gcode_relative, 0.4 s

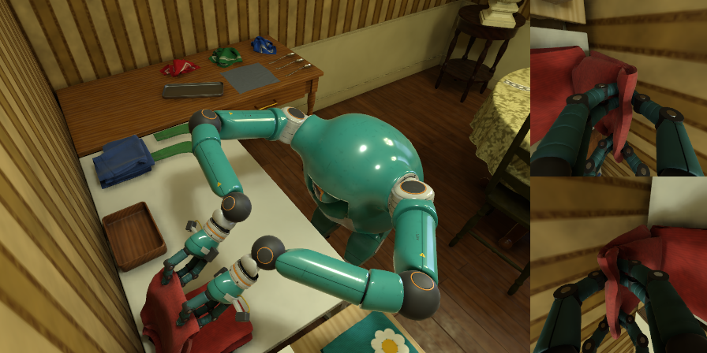R 699 -29 200, 83 -8 -56, -55 9 -83, 2, tips 0 -17 145, 12 3 146, -12 3 146. L 723 80 203, 80 -22 -56, 55 -11 83, 5, tips 0 19 146, 12 -4 145, -12 -3 146. Base. Camera 806 426 958, -47 -53 -71, -74 67 -1

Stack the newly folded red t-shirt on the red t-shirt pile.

T1 G91 G1 X-26.5 Y4.1 Z-15.0 A0.1 B-1.1 C-0.2 S0.0
T2 G91 G1 X-26.3 Y4.9 Z-14.8 A-0.2 B-1.3 C0.1 S0.0
